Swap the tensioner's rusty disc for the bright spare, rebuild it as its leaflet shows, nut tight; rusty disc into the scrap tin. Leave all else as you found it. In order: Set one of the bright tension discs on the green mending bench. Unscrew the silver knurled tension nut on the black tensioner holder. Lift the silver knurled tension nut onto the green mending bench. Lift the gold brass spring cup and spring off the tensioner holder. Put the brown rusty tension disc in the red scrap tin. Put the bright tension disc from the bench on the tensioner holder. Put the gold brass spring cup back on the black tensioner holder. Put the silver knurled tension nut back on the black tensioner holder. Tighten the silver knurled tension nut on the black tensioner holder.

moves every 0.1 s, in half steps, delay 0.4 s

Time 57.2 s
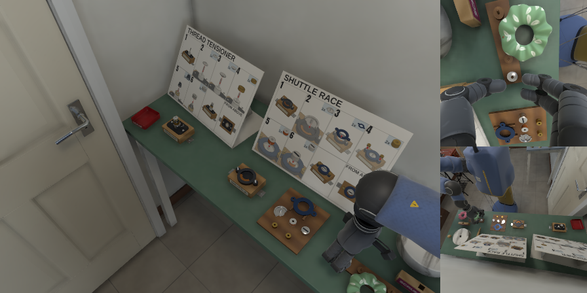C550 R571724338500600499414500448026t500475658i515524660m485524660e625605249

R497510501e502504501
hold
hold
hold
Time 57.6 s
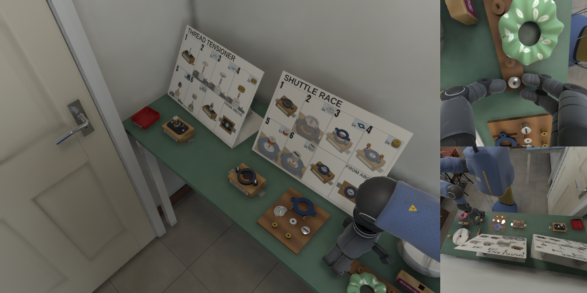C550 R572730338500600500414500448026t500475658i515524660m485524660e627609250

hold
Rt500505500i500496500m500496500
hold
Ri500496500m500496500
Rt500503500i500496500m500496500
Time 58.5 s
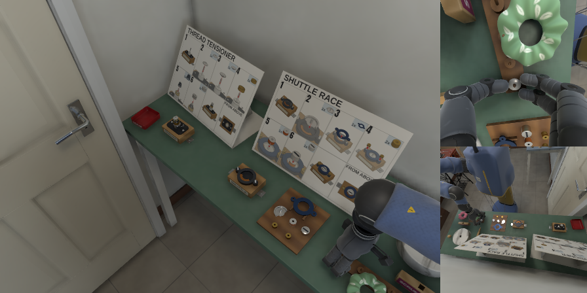C550 R572732338500600500414500448017t500480658i515520660m485520660e627609251

Rt500499500i500496500m500496500
Ri500501500m500495500
Rm500495500
Rm500495500
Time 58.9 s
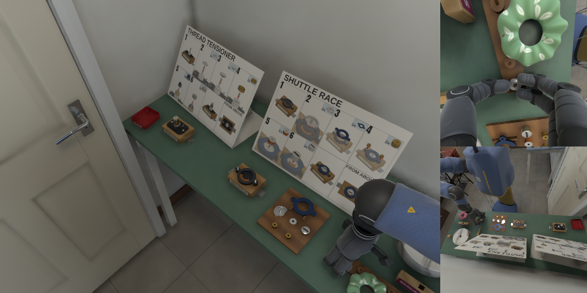C550 R572732338500600500414500448010t500483659i515515660m485515660e627609251

Rm500495500
Rt500502500i500499500m500499500
Rt500503499i500498499m500499499
hold
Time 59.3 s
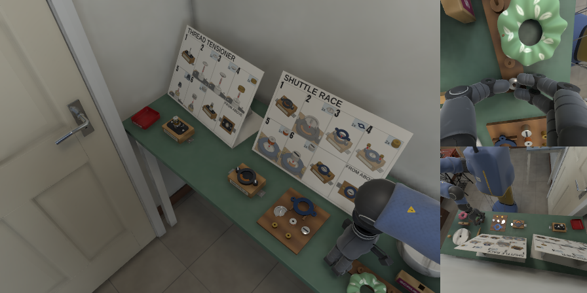C550 R572732338500600500414500448010t500481659i515516660m485511660e627609251

R498498499t500503499i500498500
R496492499
R496484499i500499500
R497476501t500501500m500499500
R497472501i500499500
R497474501
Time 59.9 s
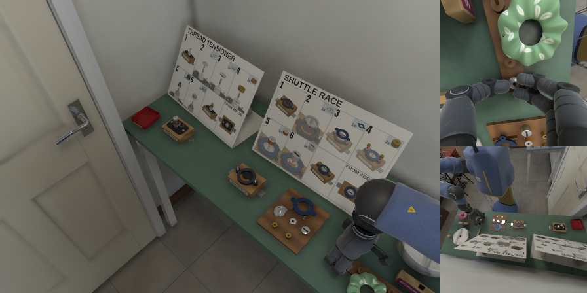C550 R572731338500600500414500448006t500483658i515514659m485510660e627609251

R497480501t500501500m500499500
Rt500502500i500499500
hold
Ri500498499m500498499
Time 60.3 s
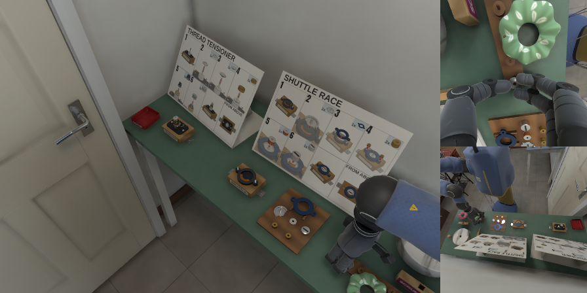C550 R572727338500600500414500448005t500484658i515513660m485509660e626607249

hold
hold
hold
hold
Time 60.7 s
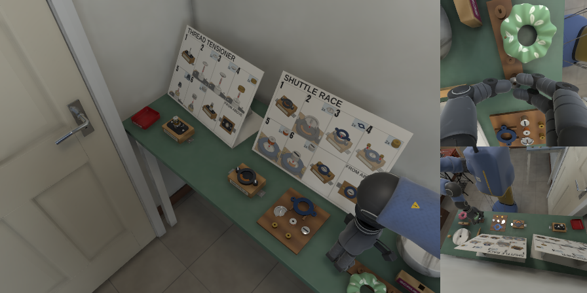C550 R572725338500600500414500448004t500485659i515513660m485509660e625606249

R498474499502498501500
R496448499504492499500
R496438499511472493500e488458465
R496444501518450489500e488456452
R494452500521438486500e494462446
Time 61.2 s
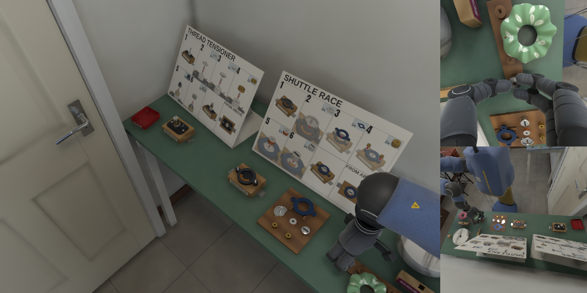C550 R572725338500600500414500448004t500485659i515513660m485509660e625606249

R494458498521434481500t500502499
R494460500519434479500
R494462500521434475500i500498499
R494462498519436473500e498476447
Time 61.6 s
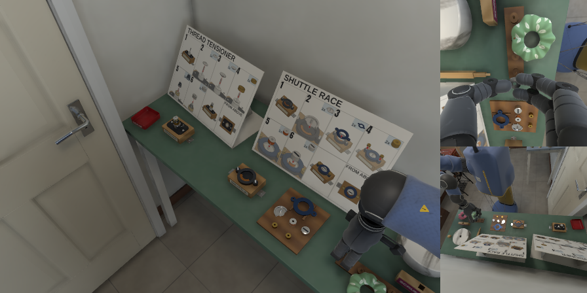C550 R572714338503600508427508432004t500485659i515513660m485509660e623597241

R494464498517440472500e497478451
R494468500515448473500
R496476501512460476500
R497484501507474483500
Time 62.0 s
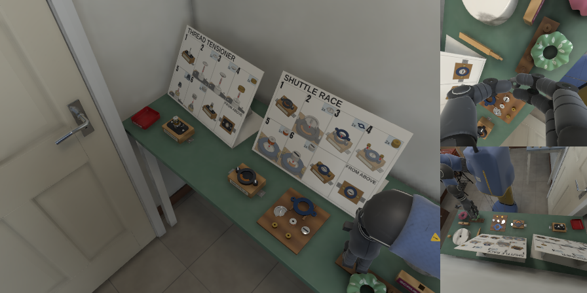C550 R571705338510596527472529408004t500485659i515513660m485509660e622591230

R497490501503486490500
hold
hold
hold
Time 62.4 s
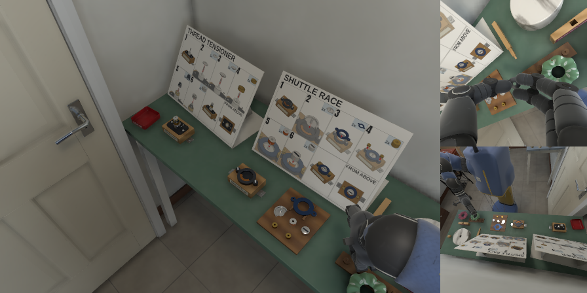C550 R571698338515589543516540410004t500485659i515513660m485509660e620586222

B500503503
R496498499 B502510511
B503521522
B504532534
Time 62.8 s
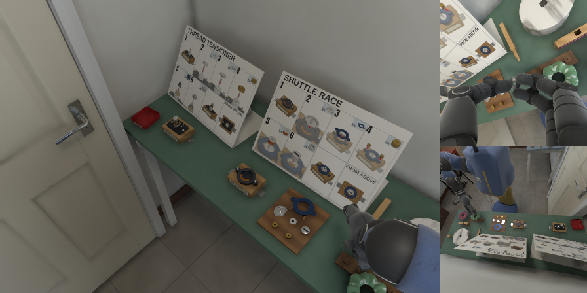C550 R571697339516588545523541412004t500485659i515513660m485509660e620586220

B506542545
B507551554
B507557559
B507562565
